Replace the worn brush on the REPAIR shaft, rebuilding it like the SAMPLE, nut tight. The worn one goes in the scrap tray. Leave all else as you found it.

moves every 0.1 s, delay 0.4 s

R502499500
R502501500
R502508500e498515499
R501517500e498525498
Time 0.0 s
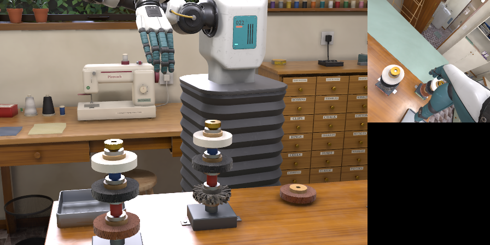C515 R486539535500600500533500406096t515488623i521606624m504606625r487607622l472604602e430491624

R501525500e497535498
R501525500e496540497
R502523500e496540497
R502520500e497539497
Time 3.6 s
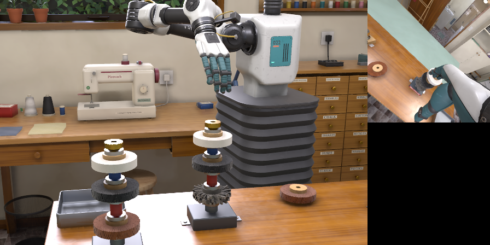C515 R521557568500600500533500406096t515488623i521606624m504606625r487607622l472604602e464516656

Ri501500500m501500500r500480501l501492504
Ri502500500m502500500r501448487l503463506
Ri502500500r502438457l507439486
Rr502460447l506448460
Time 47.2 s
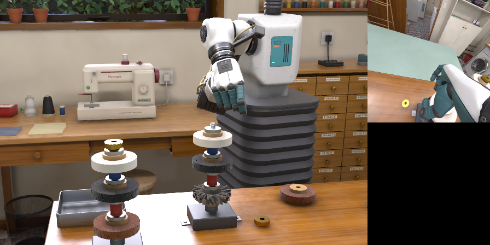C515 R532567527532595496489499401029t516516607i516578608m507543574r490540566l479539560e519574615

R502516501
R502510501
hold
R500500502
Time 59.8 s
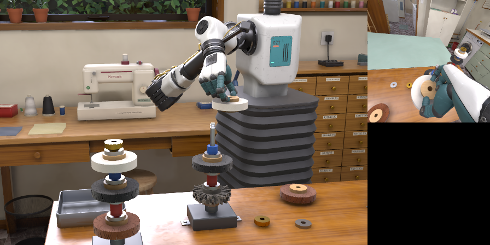C515 R530569561538591484463499407026t516519607i516575607m507545563r490542556l478541551e483576640

R502551501500506500500
R501550501500506500500
R501550501500506501500
R501548501500505501500
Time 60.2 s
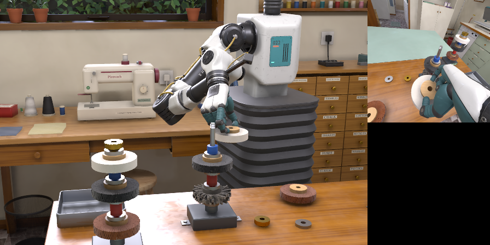C515 R532591562537591482454500411026t516519607i516575607m507545563r490542556l478541551e488590650

R502546501500504500500
R501538501
R501529501
R501519501
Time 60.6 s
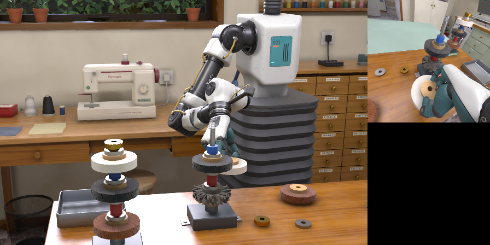C515 R531613562535591479447500415026t516519607i516575607m507545563r490542556l478541551e500605660

R501511501
R501505501
hold
hold
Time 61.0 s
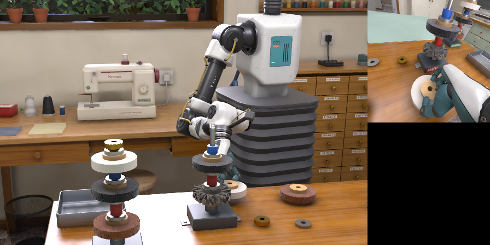C515 R532629562534591478445501417026t516519607i516575607m507545563r490542556l478541551e507610668

hold
hold
hold
R500498499
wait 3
Rt500508498i501492498
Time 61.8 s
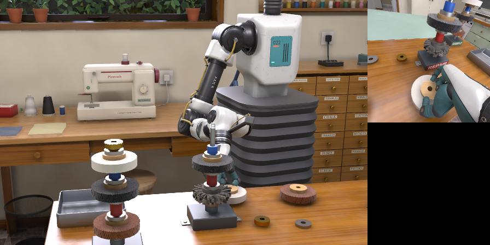C515 R532632562534591478445500417026t516519607i516575607m507545563r490542556l478541551e508611669

Rt501500500i500499500
Rt499498501i500502500
Rt499496503i499504502
Rt499496503i499504502
hold
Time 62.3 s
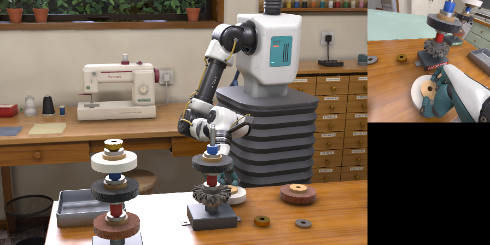C515 R531632562534591478445500417026t516519607i516575607m507545563r490542556l478541551e508611669

Rt500497502
Rt499497501
R501494501t499497501
R502483501
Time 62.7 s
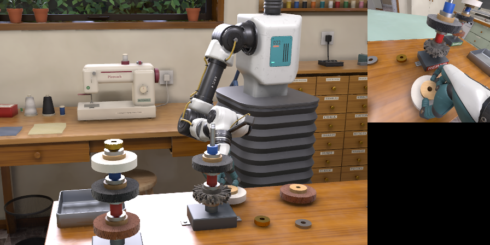C515 R531631562534591478445500417031t516516609i515579609m507545563r490542556l478541551e508611668

R502468500t500504496i501495498m500498512r500498510l501498509
R501458500499499500500
R500451500500497500500
R500447500500494500500t501503499i501495500
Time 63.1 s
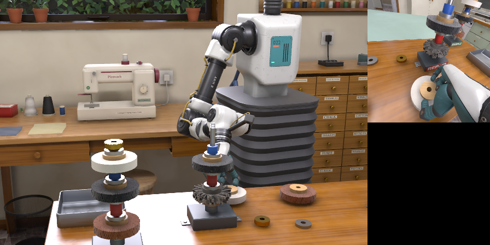C515 R531630562534591478445501417034t516513611i515580610m507545563r490542556l478541551e508611668

R501444500500493500500t500503499i500497499l500500499
R501444501500492501500t501508498i501493497m500500498r500501498l500500498
R501444500500492500500t500501500i500498499m500501500r500501500l500500499
R501444499500492500500t501504500i501494499m500500498r500500498l500500499
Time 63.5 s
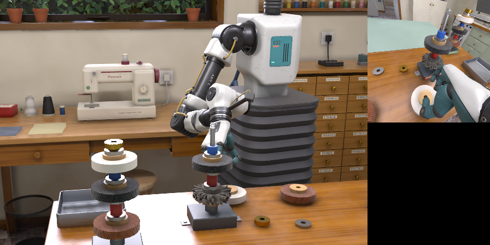C515 R531612562535591478447500415026t516518607i516575608m507543574r490540566l479539560e502606662

R499445494500491500500t500498501i500500501m500500501r500500501l500500501
R495448485500490500500t500500501i499503501
R489458472500491500500t500499500
R484471460500491500500
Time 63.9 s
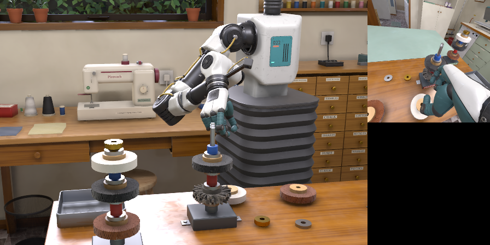C515 R531588562537591482457500410019t516522606i517570606m507544574r490541565l479539558e488591651

R482485453500491500500
R480495451500492500500
R481505455499493500500
R485516464499495500500
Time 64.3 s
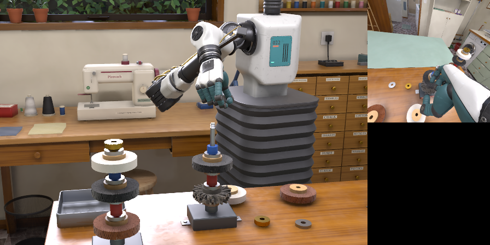C515 R527569553539591488470500405020t517522606i517571607m507543574r490540566l479539559e483577640

R490528477499497501500
R495538491
R499541499
R500536502
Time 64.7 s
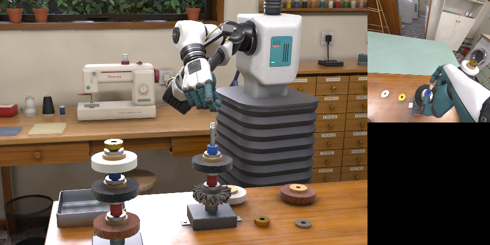C515 R519568533541591493482501402020t517522606i517572607m507543574r490540566l479539559e498575626

R501526502
R501518501
R501509501
hold
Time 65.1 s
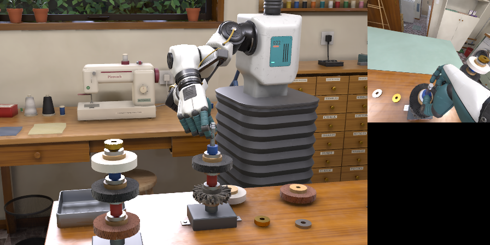C515 R517584529540591494484500401020t517522606i517572607m507543574r490540566l479539559e500579627

hold
hold
Rt501511500i501489500
Rt500503500i500497500
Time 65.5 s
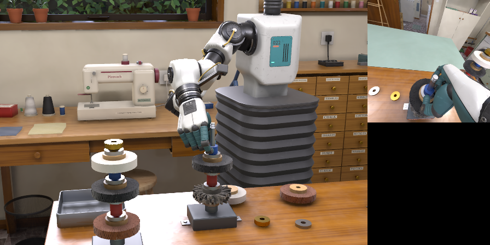C515 R517591529540591493484500401020t517522606i517572607m507543574r490540566l479539559e499582630

Rt500502500i500497500
Rt500496500i500499500
Rt500502499i501493498m500500498r500500499l500500499
Rt501508497i502489496m500500497r500500497l500500497
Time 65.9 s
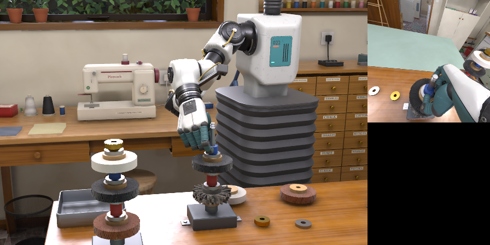C515 R517591529540591493484500401013t517527606i517566608m507543574r490540566l479539559e499582630

Rt501512496i502488495m500500497l501500497
Rm500500497r500500497
Rt501512496i502488495m500500497r500500497l501501498
Rt501512495m500500497l501501498
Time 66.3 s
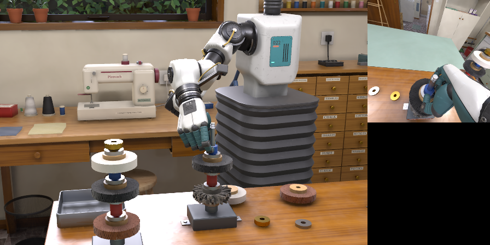C515 R517591529540591493483500401012t517526606i518563607m507543573r490540565l478539559e499582630

Rm500500497r500500497l500500498
Ri502487493m500500497l500500498
Rm500500497r500501497l500500498
hold
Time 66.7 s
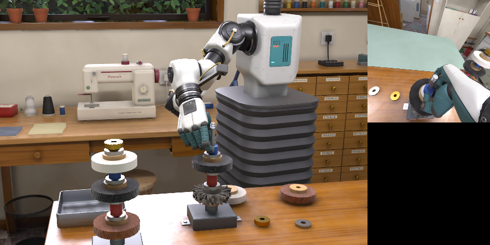C515 R517591529540591493484500401010t518528607i518563608m507543569r490540562l479540555e499582630

Rm500501498r500501498l500501498
R501499502
Rt500511494m500501498r499501498
hold
hold
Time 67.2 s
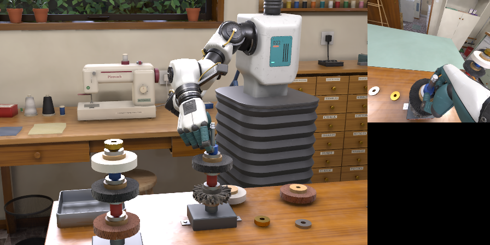C515 R517591529540591493484500401010t518528607i518564608m507544565r490541558l479540552e499582630

R501488502
R501476502
R501465501
R501462502
R501460502
R503462501
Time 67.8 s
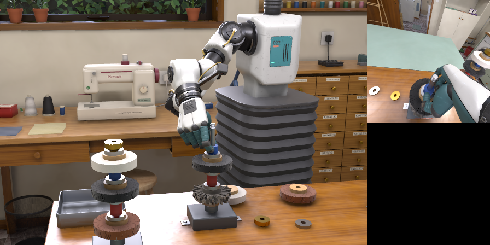C515 R517590529540591493483500401011t518528607i518564608m507545563r490542556l478541551e499582630

R511465499
R522471497
R537482494
R549492492
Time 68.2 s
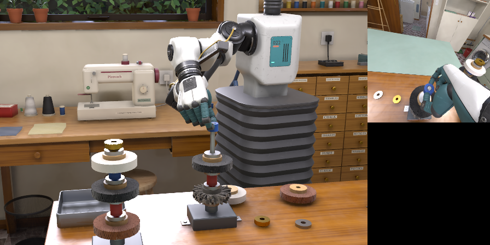C515 R517575529540591493483500401011t518528607i518564608m507545563r490542556l478541551e500576625

R554498492
R553499492
R552505492
R550513492t499511494r500501500l500501500
